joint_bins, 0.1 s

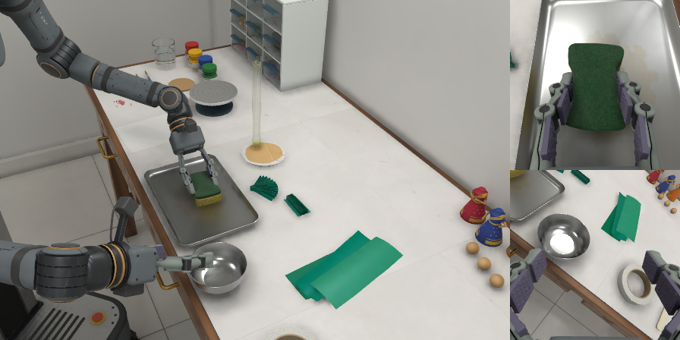R joints 23 13 78 66 -76 88, 622 -127 187, 38 77 -51, 91 -21 36, 106. L joints -11 26 92 71 -50 115, 487 233 28, 54 -55 -64, -71 -71 0, 47. Torso joints 759. Camera 919 -650 825, -25 75 -61, 95 32 0

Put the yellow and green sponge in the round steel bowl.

128 128 128 128 128 128 255 126 131 129 133 129 127 108 128
